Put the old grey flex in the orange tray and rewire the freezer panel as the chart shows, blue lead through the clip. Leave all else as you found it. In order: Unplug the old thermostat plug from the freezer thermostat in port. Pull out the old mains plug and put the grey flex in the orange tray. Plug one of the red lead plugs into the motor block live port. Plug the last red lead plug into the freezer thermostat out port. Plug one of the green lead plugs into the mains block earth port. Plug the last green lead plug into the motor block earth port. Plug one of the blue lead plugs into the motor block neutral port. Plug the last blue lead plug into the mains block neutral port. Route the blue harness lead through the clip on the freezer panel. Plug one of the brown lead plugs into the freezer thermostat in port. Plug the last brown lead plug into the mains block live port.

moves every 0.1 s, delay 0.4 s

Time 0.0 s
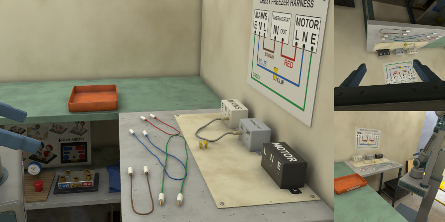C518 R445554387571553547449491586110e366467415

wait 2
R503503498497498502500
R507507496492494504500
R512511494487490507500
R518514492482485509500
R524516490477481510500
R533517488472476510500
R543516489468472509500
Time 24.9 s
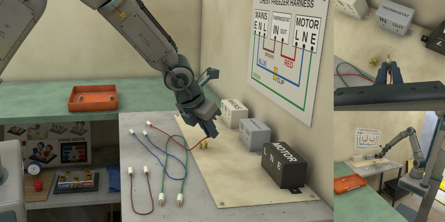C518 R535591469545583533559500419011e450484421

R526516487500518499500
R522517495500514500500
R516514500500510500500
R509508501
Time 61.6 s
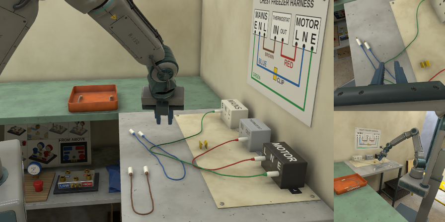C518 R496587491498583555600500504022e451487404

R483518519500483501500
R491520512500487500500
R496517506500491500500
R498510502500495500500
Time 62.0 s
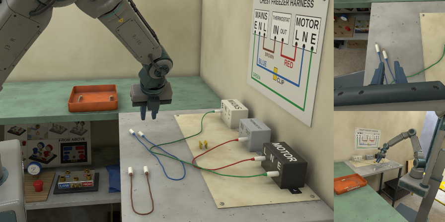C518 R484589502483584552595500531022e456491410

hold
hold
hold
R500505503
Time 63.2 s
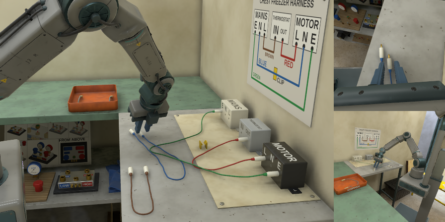C518 R481604509475583549589500545022e467501417

R500500500500500500478
hold
hold
hold
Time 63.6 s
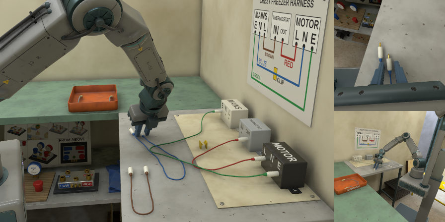C518 R481606509475583549589500545022e467502417

R501498500
R502491498500501500500
R503481497500504500500
R504472495500510500500
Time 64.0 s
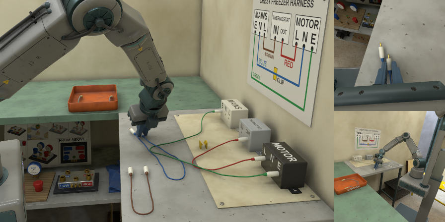C518 R481606509475583549589500545010e467502417

R507467492500515500500
R511469488501518500500
R516476483501519500500
R521486478500519500500
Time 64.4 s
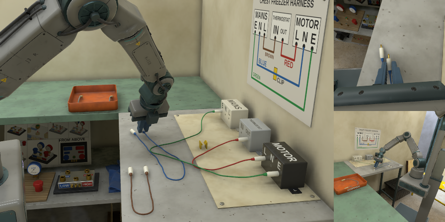C518 R482599508478584551592500539010e463497415

R525494473500519500500
R528499470500519500500
R529501469500520500500
R529501469500520500500
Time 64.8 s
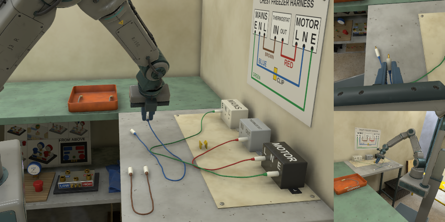C518 R488589501493583555599500513010e453488410

R529501469500520499500
R530501468500520499500
R529502469500520500500
R529502470500519500500
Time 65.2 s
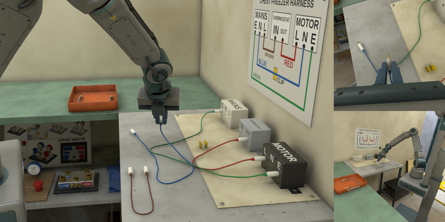C518 R500589489508583555599501485010e449485406

R529501469499519500500
R529501469499520499500
R528501469500520499500
R528501469500520500500
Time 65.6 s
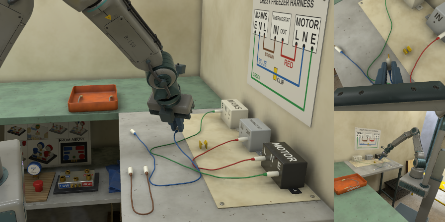C518 R512590477523583551591501458010e447484405

R529501469500519500500
R529501470500519500500
R529501469500520499500
R529501469499520499500
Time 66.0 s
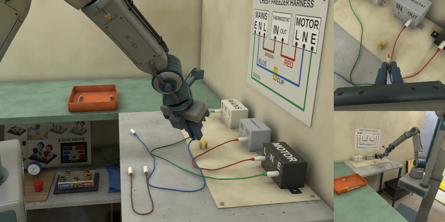C518 R524590464536583542576500434010e446483407

R529501471499520500500
R529504475500519500500
R529508479500519500500
R527514486499519499500
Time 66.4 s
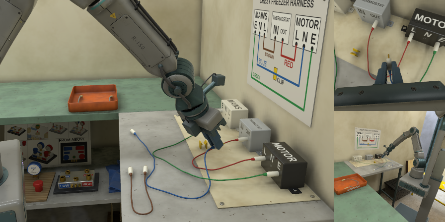C518 R537591452547583530554500416010e448483412

R526517494499518499500
R520516499499514499500
R514512501500509500500
R507506501500504500500
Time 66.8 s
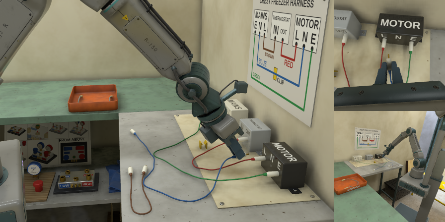C518 R549594443553583517530500405010e453487422

R502503500
hold
hold
hold
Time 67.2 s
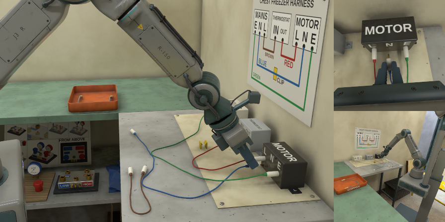C518 R555600443555583509516500401010e458492432

R505499499500501501500
R509499499
R511500499500501501500
R510500501
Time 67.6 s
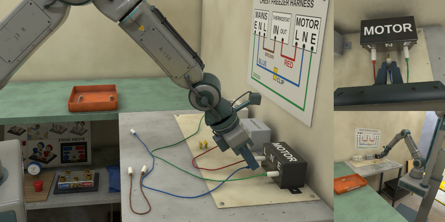C518 R555600443555583509516500401010e458492432

R510499501
R509500501
R511500501
R511500501
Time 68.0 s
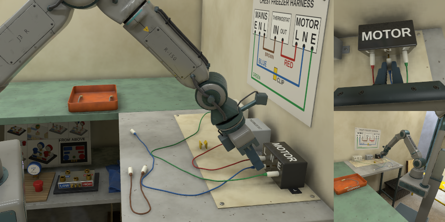C518 R559600443554584508514500401010e460494434

R510500501
hold
hold
R502500500
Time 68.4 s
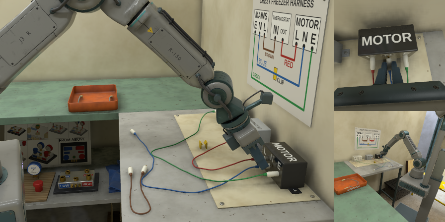C518 R561600443552585508514500401010e461496435

R498500500
R498500500500500499500
hold
hold
R499500500500500500520
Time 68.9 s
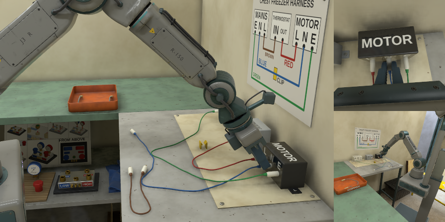C518 R562600443553584508514500401010e461496435

R500498500
R496491499
R491482499500498500500
R484473499500492500500
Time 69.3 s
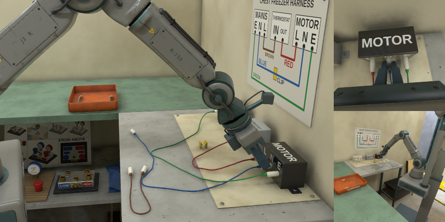C518 R562600443554584508514500401010e461496435

R479470500500486500500
R475476507500482500500
R471486517500480500500e482484475
R469495525500480501500
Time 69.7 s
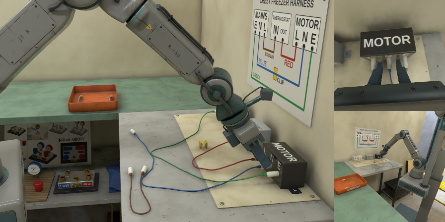C518 R559595443554584509516500401030e457491432

R467499528500480501500
R466501529501480500500
R466501530501480500500
R467501529500480500500
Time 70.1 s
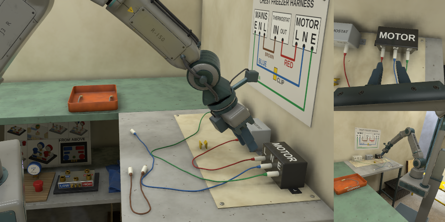C518 R549586447550584522541499409030e449484421

R467501530500480500500
R466502530501480501500
R466501530501480501500
R467501530500480500500
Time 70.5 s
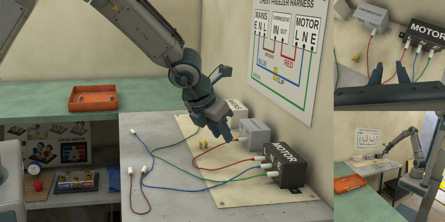C518 R536586457543584534562500421030e446482415

R466501530500480500500
R466501530501480501500
R467501529501480501500
R466501529500480500500
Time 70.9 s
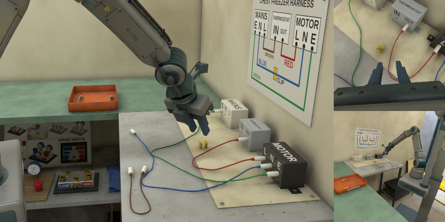C518 R520587471530583546584500445030e444481410

R466501530500480500500
R466501530501480500500
R467501530501480501500
R467501529500480501500
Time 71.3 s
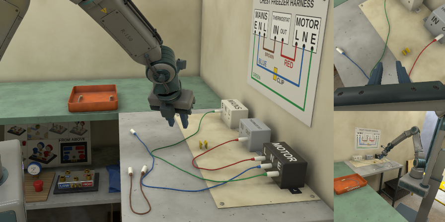C518 R506587483516583553596500471030e445482409

R467501530500481500500
R467502529501481500500
R468504528501480501500
R475511524500481500500
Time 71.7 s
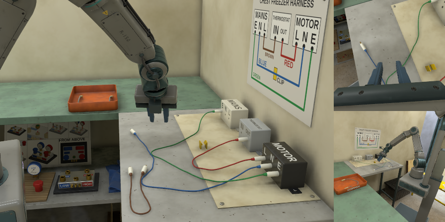C518 R492587495500583556600500499030e448483411

R482518519500482500500
R490520511500486500500
R496517506500491501500e515514509
R499510502500496500500
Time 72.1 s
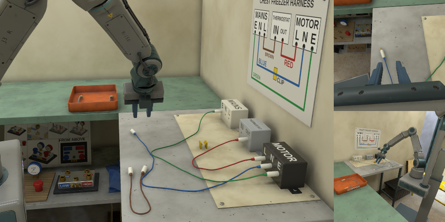C518 R478588506484583554596500527030e453487416

hold
hold
hold
R499505503
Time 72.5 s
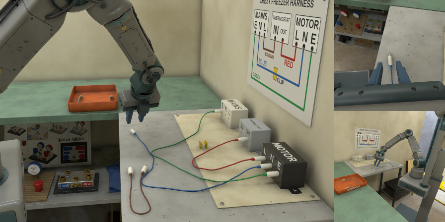C518 R475596511475583551590500544030e459493419

R498511505
R497517507
R497519507500499500500
R498518505
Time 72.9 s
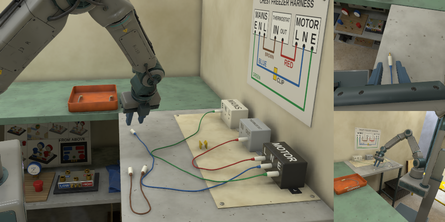C518 R475596511475583551590500544030e459493419

R499513503
R500507500
hold
hold
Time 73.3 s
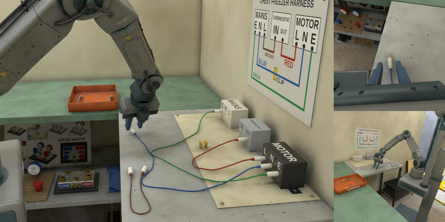C518 R473603513475583550590500545030e464498423

R500500500500500500470
hold
hold
hold
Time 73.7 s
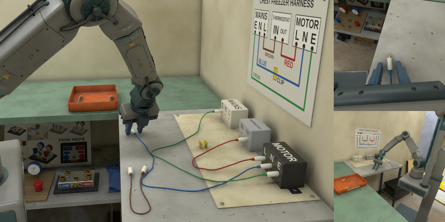C518 R473606514475583550589500545030e465499423

R500498500
R502491501500502500500
R504483502500505500500
R506476502500510500500
R507473502500515500500
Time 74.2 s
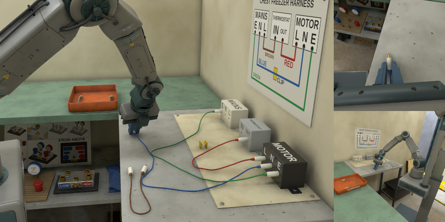C518 R473606514475583550589500545010e464499423

R508471502501518500500
R509471503501519500500
R512476504500519500500
R517483506500519500500
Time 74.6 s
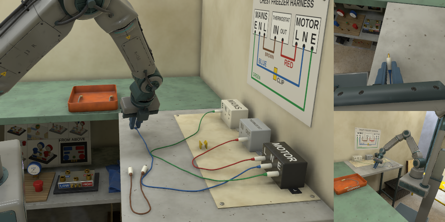C518 R475599514480583553594500535010e458492422

R523491508500519500500
R528497509500520499500
R530500510500520499500
R530501510500520499500
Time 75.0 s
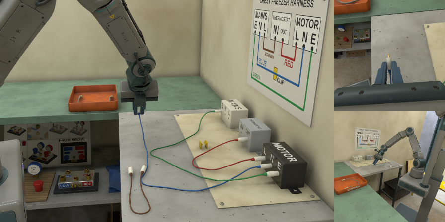C518 R479588516495583556600500509010e449483424

R530502510500520500500
R530502510500519500500
R530502510500519499500
R531502509500520499500
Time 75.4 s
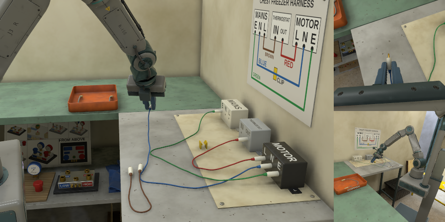C518 R491587520511583555598500481010e446482433

R530502510500520499500
R530502510500520499500
R530502510500519499500
R531502510500519500500
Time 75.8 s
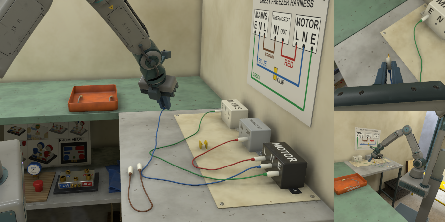C518 R503588524525583551589500455010e444483446

R531502510500520500500
R530502510500520499500
R529503510500519499500
R529505509500519499500
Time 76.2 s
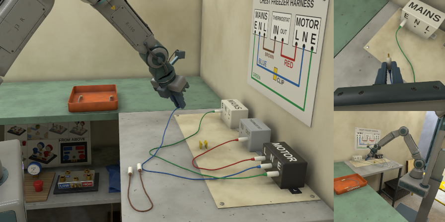C518 R516589529538583542573500432010e439487462

R527510508500520500500
R524513507500520499500
R521517505500519499500
R519519503500517499500
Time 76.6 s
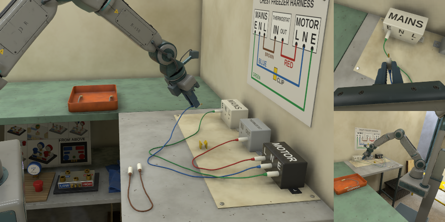C518 R527590532547583531555500416010e436494475

R515516502500513500500
R510511501500509500500
R504505500
R501502500
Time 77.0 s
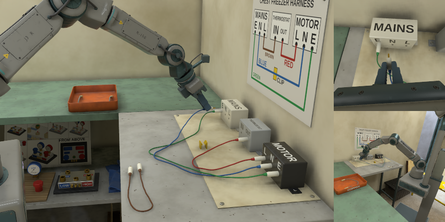C518 R538597535554583515526500403011e435512492

hold
hold
R505500499
R510500499500500501500
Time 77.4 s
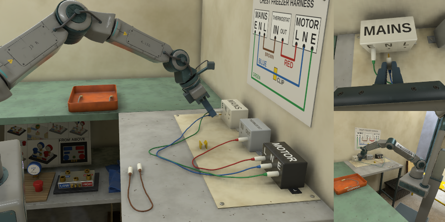C518 R541601536556583509515500401011e435518495

R512501499
R510500500
R509499501
R511499501
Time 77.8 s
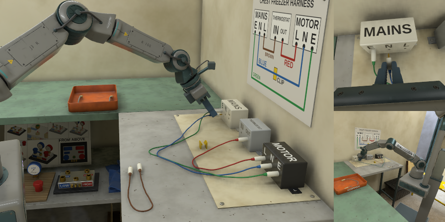C518 R543601536555583509515500401011e437519495

R512499502
R512499502
hold
R511500501
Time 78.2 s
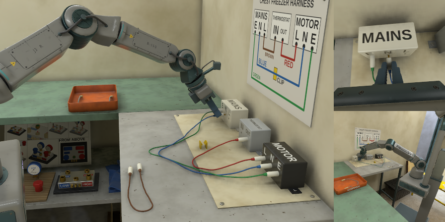C518 R546601536554584508515500401010e441522494

R507500500501500498500
hold
R507500500
R503500499
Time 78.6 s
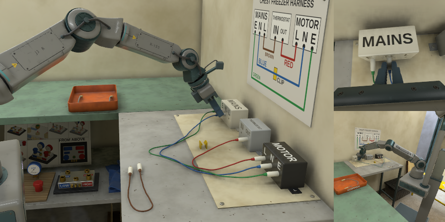C518 R548601536553584508515500401010e442523494

R498500499
hold
R498500499
hold
hold
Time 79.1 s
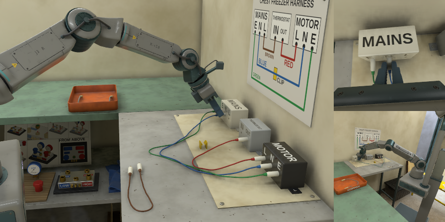C518 R548601536554584509515500401010e441522494

R500500498499501500520
R500498499
R496491500
R491483500500502501500
R488478499500508502500
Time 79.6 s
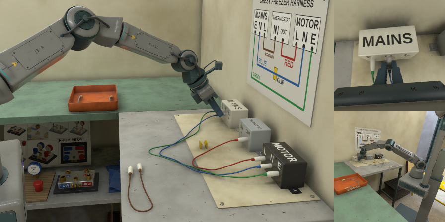C518 R548601536555583509515501401012e441522494

R488479498500514503500
R489481498500518503500
R490482496500519503490e492509509
R489487493501519503500
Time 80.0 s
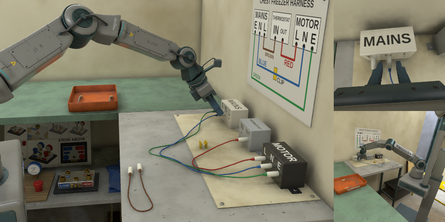C518 R545596536555584507513500401030e438519495

R487493490501519504500
R486496486501520504500
R486499483501520504500
R486501482501519504500
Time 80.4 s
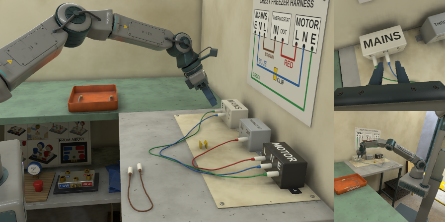C518 R541589535551586494488500401020e434521498

R486502482502519503500
R486501483502519503500
R485501483502519503500
R486501482503519503500
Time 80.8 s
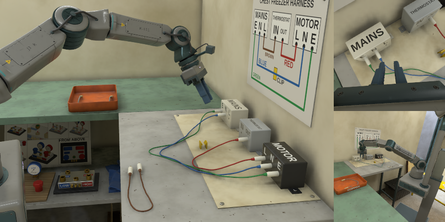C518 R535587529543589482461500408020e433522499

R486501481503519503500
R486501482503519503500
R485501483503519503500
R485501482503519503500
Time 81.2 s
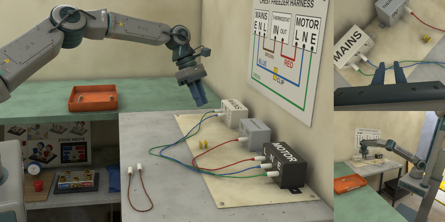C518 R529588522533591474437500422020e431521499

R485501482503519502500
R486501482503519502500
R486501483503519502500e496495499
R486501482504519501500e495495500
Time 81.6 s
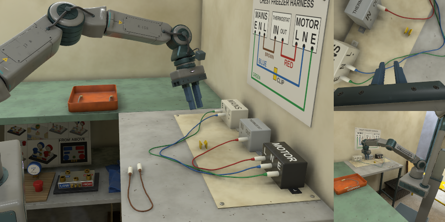C518 R523588514521593471419500442020e430518498

R486501482504519501500
R485501482504519501500
R486501482504519501500
R485501483504519500500
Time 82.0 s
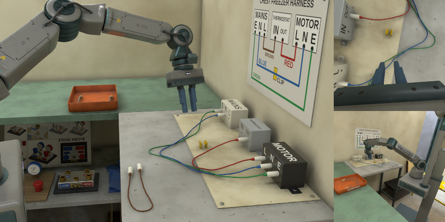C518 R518589507511595470406500466020e428516498

R485501483504519500500
R486500482504519500500
R486501481504519500500
R486501482503519500500
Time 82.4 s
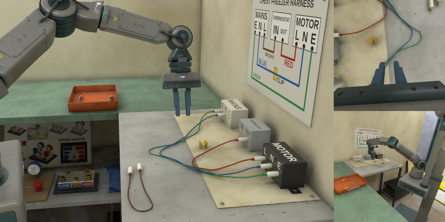C518 R512589499502597474400500493020e426512497

R485501483503519499500
R486501483503519499500
R486502483504519499500e493493499
R490506486504519499500
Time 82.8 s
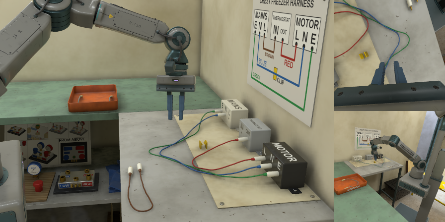C518 R506590492496598480402500520020e423508495

R493511491503519498500
R497516495503518498500
R499518499503517498500
R500515500502513498500
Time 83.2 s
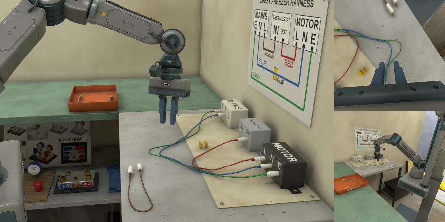C518 R500590485493599486411500546020e421505494

R500510500501509498500
R499505500
R500502500
hold
